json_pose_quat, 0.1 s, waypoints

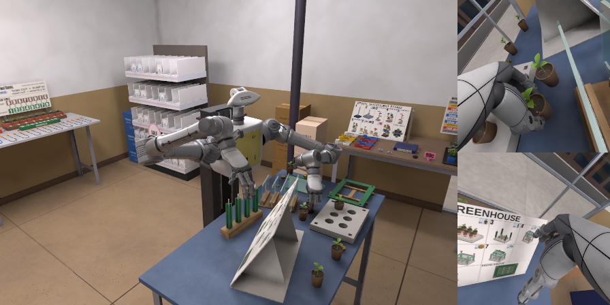R 521 -456 322, 0 0 -100, 98 -20 0, 104, tips 9 -10 133, 25 112 135, 6 113 135, -11 113 131. L 529 22 46, 0 0 -100, -71 71 0, 36, tips 14 -23 134, 26 -76 136, 7 -75 135, -11 -44 65. Base. Camera 1210 -1159 851, -68 63 -37, 69 73 -2
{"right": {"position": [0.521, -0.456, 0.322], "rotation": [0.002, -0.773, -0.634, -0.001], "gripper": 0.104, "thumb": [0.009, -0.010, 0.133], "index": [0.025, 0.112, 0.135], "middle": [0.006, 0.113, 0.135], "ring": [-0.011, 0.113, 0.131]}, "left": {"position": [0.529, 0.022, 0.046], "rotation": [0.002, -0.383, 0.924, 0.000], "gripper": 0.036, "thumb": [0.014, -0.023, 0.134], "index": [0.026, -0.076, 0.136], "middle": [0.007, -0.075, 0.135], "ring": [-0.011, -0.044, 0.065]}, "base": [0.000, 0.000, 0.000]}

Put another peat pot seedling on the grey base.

{"right": {"position": [0.520, -0.456, 0.322], "rotation": [0.001, -0.772, -0.635, -0.001], "middle": [0.007, 0.113, 0.135]}, "left": {"position": [0.536, 0.015, 0.086], "rotation": [0.000, -0.385, 0.923, 0.000], "gripper": 0.022, "thumb": [0.014, -0.034, 0.132], "index": [0.025, -0.070, 0.134], "middle": [0.007, -0.072, 0.134], "ring": [-0.011, -0.045, 0.062]}}
